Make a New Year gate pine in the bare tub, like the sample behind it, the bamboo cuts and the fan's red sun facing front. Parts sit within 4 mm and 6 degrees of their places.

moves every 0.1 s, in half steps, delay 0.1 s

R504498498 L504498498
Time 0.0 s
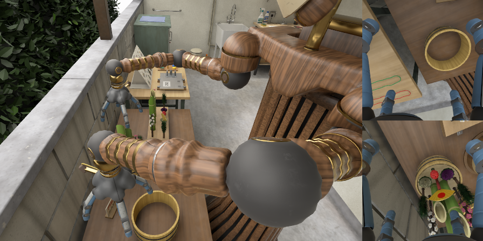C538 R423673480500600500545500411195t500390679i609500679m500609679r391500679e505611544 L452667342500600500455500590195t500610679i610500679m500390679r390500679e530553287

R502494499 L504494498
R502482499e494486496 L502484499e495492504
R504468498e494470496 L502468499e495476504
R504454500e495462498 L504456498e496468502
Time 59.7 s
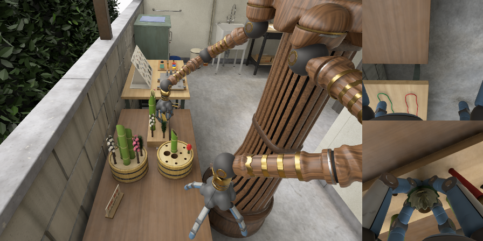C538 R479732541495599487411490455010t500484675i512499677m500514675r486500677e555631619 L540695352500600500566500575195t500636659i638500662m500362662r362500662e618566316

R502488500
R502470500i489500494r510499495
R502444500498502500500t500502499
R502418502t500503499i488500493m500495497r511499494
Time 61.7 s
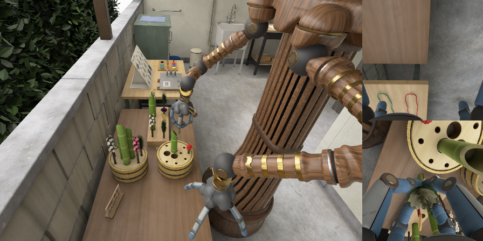C538 R508695482489599493403491520010t500484675i512499677m499513675r486500677e542644589 L540695352500600500566500575195t500636659i638500662m500362662r362500662e618566316

R541528425498516502500e502528428
R528534451498512502500
R515528476
R506512494498502500500
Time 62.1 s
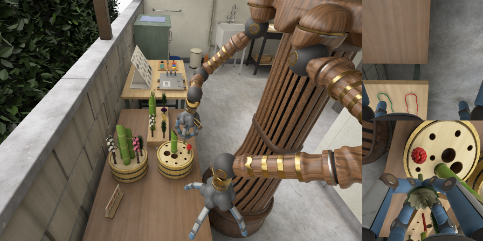C538 R515702467488599494406490531010t500484675i512499677m499513675r486500677e543650573 L540696352500600500566500575195t500636659i638500662m500362662r362500662e618566316

Rt499503498i487499492m501495497r513499493
Rt499501500i489499494m501498499r510499495
hold
R502502504t499502499
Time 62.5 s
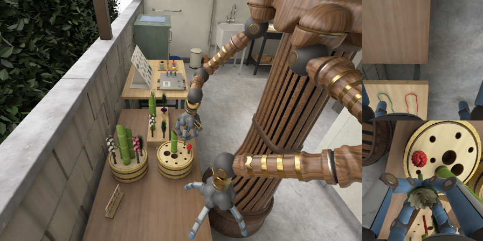C538 R515703467488599494406490532011t500483676i512499677m500514675r486500677e544651572 L540695352500600500566500575195t500636659i638500662m500362662r362500662e618566316

R502510508
R502516510
R502518506
R502518504
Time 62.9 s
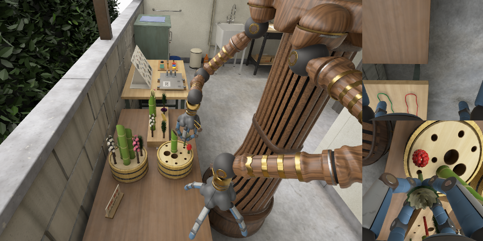C538 R515706468488599494406490532011t500483676i512499678m500514676r486500677e545651573 L540696352500600500566500575195t500636659i638500662m500362662r362500662e618566316

R502520502
R502526500
R502532500502500500500e498500494
R502532500
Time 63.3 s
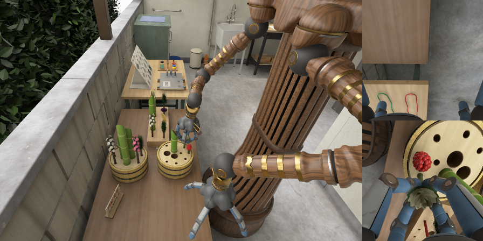C538 R515711468488599494406490532011t500483676i512499678m500514676r486500677e547653573 L540696352500600500566500575195t500636659i638500662m500362662r362500662e618566316

R500530498504500498500t499503498i488499493r511500494
R500526498r510500494
R500518498t499503499
R502510500500500500500t499502499m501498499
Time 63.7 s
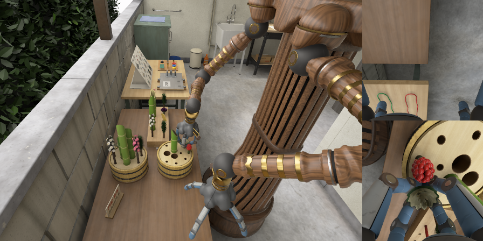C538 R515718467489599497406490532011t500483676i512499677m500514676r486500677e547653571 L540696352500600500566500575195t500636659i638500662m500362662r362500662e618566316

R502504502t499502499
Rt499503499
Rt499503499r510499495
Rt499503499
Rt500501499i494500497m500499499r505499497
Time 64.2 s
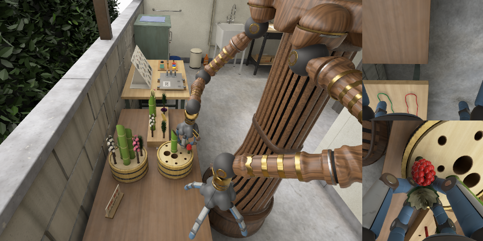C538 R515719467489599497406490531011t500483676i512499677m500514676r486500677e547653571 L540696352500600500566500575195t500636659i638500662m500362662r362500662e618566316

Rt500500499i499500500m500499500r501500500
Rt500499500i501500500m500501500r499500500
Rt500498500i502500500m500502500r498500500
Rt500497500i502500499m500502499r498500499
Rt500497500i503500500m500503500r497500500
Rt500490501i514500500m500510501r488500500
Rt500484502i520501501m500517502r482500501
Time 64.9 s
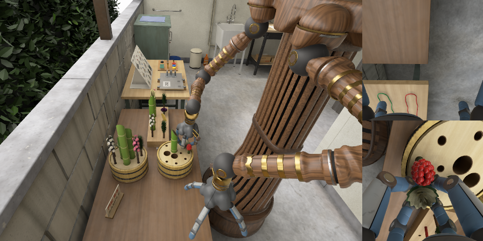C538 R515719467489599497406490531018t500480676i516499678m500517676r483500677e547653571 L540696352500600500566500575195t500636659i638500662m500362662r362500662e618566316

Rt500480502i522501501m500521502r479500501
Rt500487502i516501501m500516502r485500502
Rt500494501
hold
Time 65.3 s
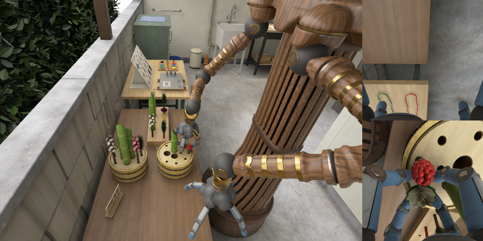C538 R515719467489599497406490531058t500460678i538500678m500538678r462500678e547653571 L540696352500600500566500575195t500636659i638500662m500362662r362500662e618566316

R502488502r498500500
R502472502r499500500
R502448502e480486495
R502422502e470480493
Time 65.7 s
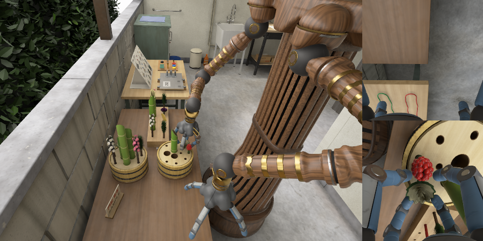C538 R515715467489599497406491532060t500459679i540500679m500539678r460500679e546653571 L540696352500600500566500575195t500636659i638500662m500362662r362500662e618566316

R500408510e470480497
R495406522e468474505
R486418544502500498500e451448534
R480442569e442422568
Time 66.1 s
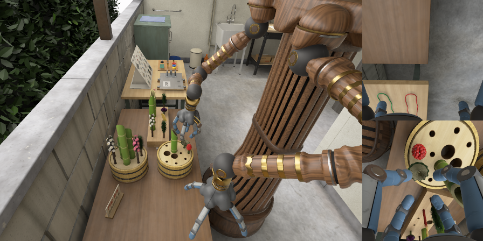C538 R514695470489599497406490531060t500459679i540500679m500539678r460500679e540648572 L540696352500600500566500575195t500636659i638500662m500362662r362500662e618566316

R473466591500500496500e469436585
R468486603e509466588
R468496607502500496500e527478583
R470498605502500496500e529478579
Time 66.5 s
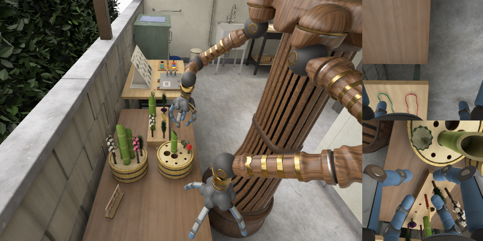C538 R507689490490599497405492531060t500459679i540500679m500539678r460500679e535636590 L540695352500600500566500575195t500636659i638500662m500362662r362500662e618566316

R470500603502500496500e531478575
R468498605502500496500e534476571
R466498605502500496500e534472567
R468500605502502496500e534472563
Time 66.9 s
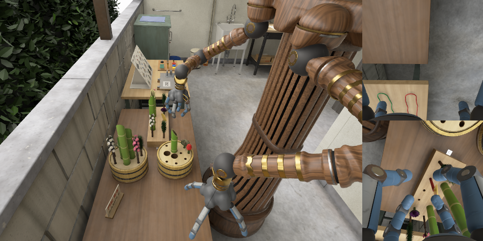C538 R500689513493600498405494531060t500459679i540500679m500539678r460500679e544632608 L540695352500600500566500575195t500636659i638500662m500362662r362500662e618566316

R468500605e536472559
R468498605502500498500e534472555
R470498603502500496500e532472549
R468498603e530472545
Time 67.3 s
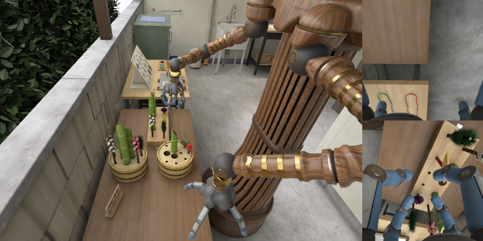C538 R493689536495600499405496531060t500459679i540500679m500539678r460500679e552625622 L540696352500600500566500575195t500636659i638500662m500362662r362500662e618566316

R468500605500500498500e531472541
R468500605500500496500e529472537
R468500603e523472531
R468500603502500498500
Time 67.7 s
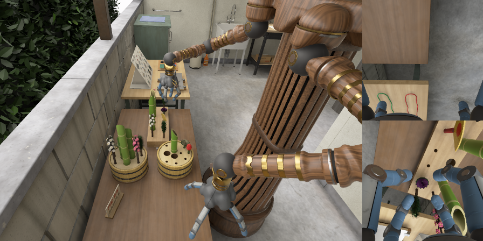C538 R485689559498600499405499531060t500459679i540500679m500539678r460500679e560619632 L540695352500600500566500575195t500636659i638500662m500362662r362500662e618566316

R468500603
R468502603
R473508593502500498500
R479510575e508500504
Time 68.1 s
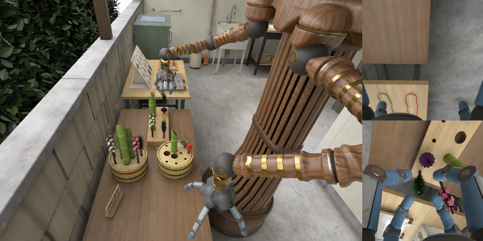C538 R478690581500600499405500531060t500459679i540500679m500539678r460500679e566615638 L540695352500600500566500575195t500636659i638500662m500362662r362500662e618566316

R486524548
R495546520
R502554502
R504550498
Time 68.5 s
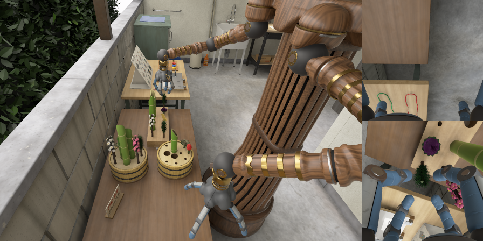C538 R475697590501600500405501531060t500459679i540500679m500539678r460500679e568616638 L540695352500600500566500575195t500636659i638500662m500362662r362500662e618566316

R502534500
R502516500
hold
hold
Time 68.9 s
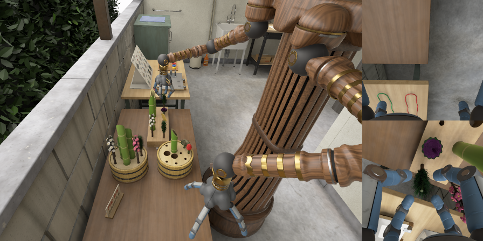C538 R476704590500600500405500531060t500459679i540500679m500539678r460500679e568620636 L540695352500600500566500575195t500636659i638500662m500362662r362500662e618566316

hold
Rt500505500i496500500m500496500r505500500
hold
Rt500505500i496500500r505500500
Rt500505500i495500500m500496500r505500500
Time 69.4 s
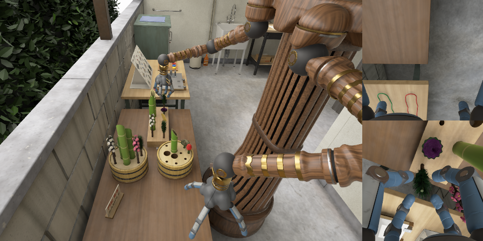C538 R476704590500600500405500531053t500464679i537500679m500536678r464500679e568620636 L540695352500600500566500575195t500636659i638500662m500362662r362500662e618566316

Rt500505500m500496500r505500500
Rt500505500i496500500r505500500
Rt500505500i495500500m500496500r505500500
Rt500505500m500496500r505500500
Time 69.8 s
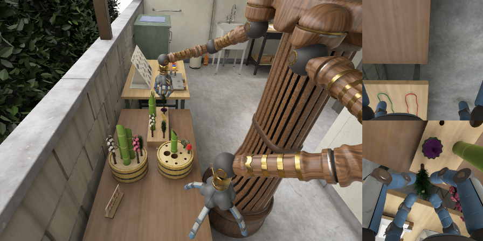C538 R476703590500600500405500531044t500469679i533500679m500533678r469500679e568620636 L540695352500600500566500575195t500636659i638500662m500362662r362500662e618566316

Rt500500499i495500500m500501500r501500500
Rt500502498i496500498m500497498r505500497
Rt500505497i493500496m500492496r508500495
Rm500492497r509500496
R502488500r508500497
R502470500m500494498e494484508
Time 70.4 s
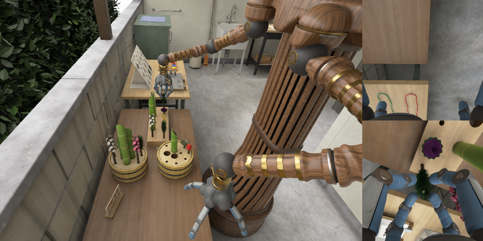C538 R475704590500600500405500531041t500471678i531500678m500531678r471500678e568620636 L540695352500600500566500575195t500636659i638500662m500362662r362500662e618566316

R502446500e492474512
R502424500e491466516
R502408496500496500500e487460518
R504402488500492500500e483456515
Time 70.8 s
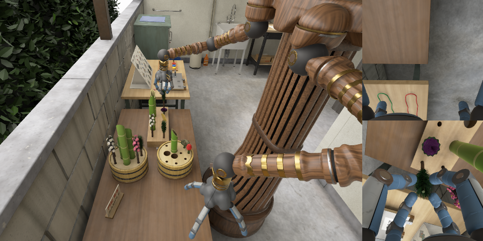C538 R476692590500600500405500531041t500471678i531500678m500531678r471500679e568615639 L540695352500600500566500575195t500636659i638500662m500362662r362500662e618566316

R509410470498488500500e480462509
R514428448498484498500e470472499
R517452427500482498500e460484489
R519476411500480500500e457496478
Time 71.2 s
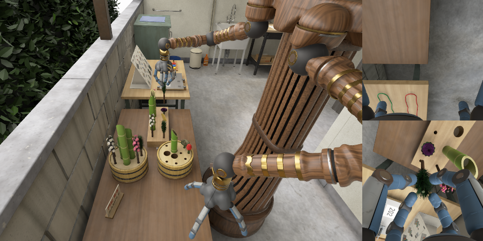C538 R477673583500600500403500522041t500471678i531500678m500531678r470500679e564607641 L540695352500600500566500575195t500636659i638500662m500362662r362500662e618566316

R521490403500480500500e455504472
R523496401500478498500e451506468
R523500401500476498500e447506464
R523500401498476500500e447508460
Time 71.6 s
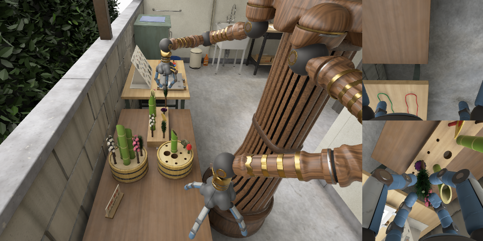C538 R481670565500600500400499509041t500471678i531500678m500531678r470500679e555607636 L540695352500600500566500575195t500636659i638500662m500362662r362500662e618566316

R525500403498476500500e447508458
R525498403498476500500e446506452
R523498401498476500500e442504446
R523500401498474500500
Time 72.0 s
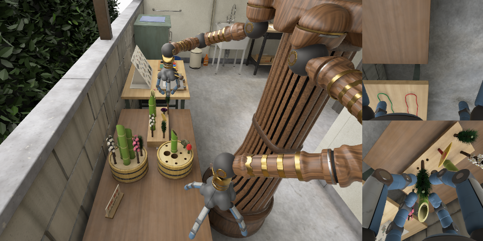C538 R486670540500600501401500488041t500471678i531500678m500531678r470500679e543608627 L540695352500600500566500575195t500636659i638500662m500362662r362500662e618566316

R523500403500474500500
R523498403500476500500
R523498403498478500500e444500430
R523500403498478500500e446498428
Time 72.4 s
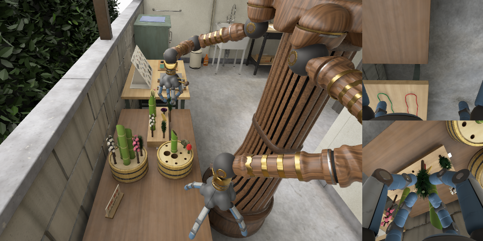C538 R491670517500600501405500469041t500471678i531500678m500531678r470500679e530609613 L540696352500600500566500575195t500636659i638500662m500362662r362500662e618566316

R523500403498478500500e451502422
R525500403498480500500e455502418
R523502405498482500500e457500416
R523504405498482500500
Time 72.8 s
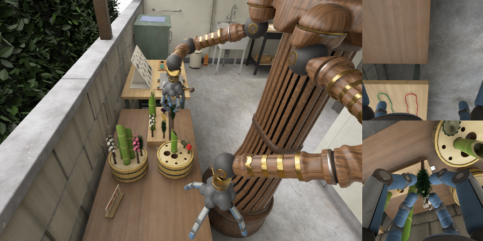C538 R496670495500600501411501454041t500471678i531500678m500531678r471500679e519609596 L540695352500600500566500575195t500636659i638500662m500362662r362500662e618565316

R521506415498486502500
R516508437498490502500
R511508462
hold
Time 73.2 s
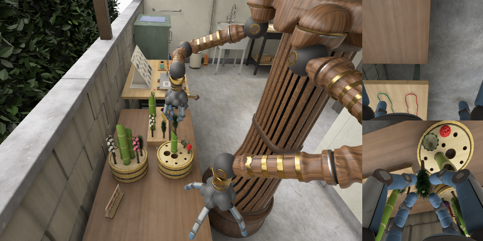C538 R500672476500600501417500444041t500471678i531500678m500531678r471500679e512610579 L540696352500600500566500575195t500636659i638500662m500362662r362500662e618566316

hold
R502498504
hold
R500502502
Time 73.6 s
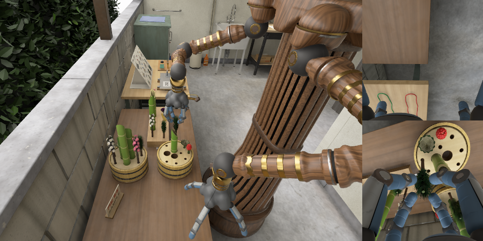C538 R500673474500600500417500444041t500471678i531500678m500531678r471500679e512611578 L540695352500600500566500575195t500636659i638500662m500362662r362500662e618565316

R498510504
R498516504
R498516504e500500498
R500518504
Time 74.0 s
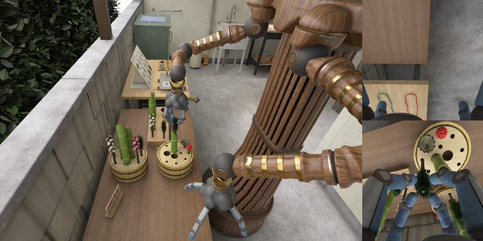C538 R500675474500600500417500444041t500471678i531500678m500531678r471500679e512612578 L540696352500600500566500575195t500636659i638500662m500362662r362500662e618566316

R502522504
R506528504
R508532506
R508534508500500502500
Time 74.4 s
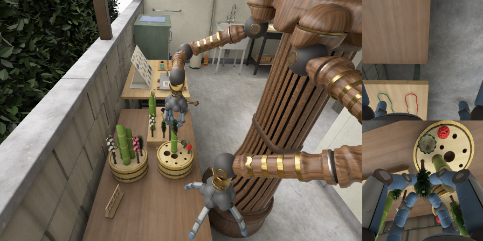C538 R500680474500600500417500444041t500471678i531500678m500531678r471500679e514613578 L540696352500600500566500575195t500636659i638500662m500362662r362500662e618565316

R510534508
R508528506498500502500t500503499i494499498
R506520504
R504512504500500502500
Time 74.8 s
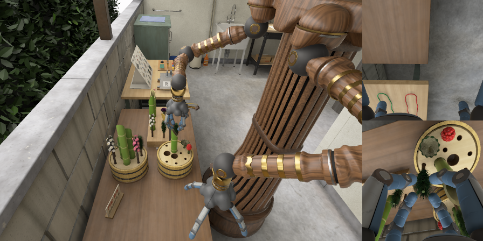C538 R501688476499600499417499444041t500471678i531500678m500531678r470500679e516617580 L540696352500600500566500575195t500636659i638500662m500362662r362500662e618565316

hold
R502500502
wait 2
Rt500502499i497500499m499497499r504500498
Rt500501500i499500500m500499500r501500500
Rt500499500i501500500m500501500r499500500
Rt500498500i502500500m500502500r498500500
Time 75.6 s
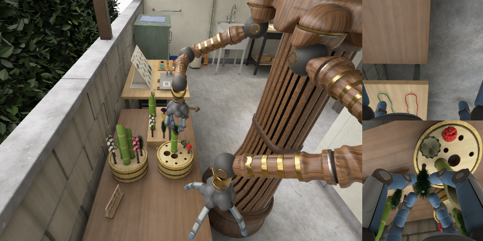C538 R501689476498600499417498444043t500470679i532500679m500532678r469500679e517618580 L540696352500600500566500575195t500636659i638500662m500362662r362500662e618566316

Rt500497500i503500500m500503500r498500500
Rt500497500i503500500m500503500r497500500
Rt500491500i508500500m500509500r491500500
Rr491500500
Rt500493500i506500500m500505501
hold
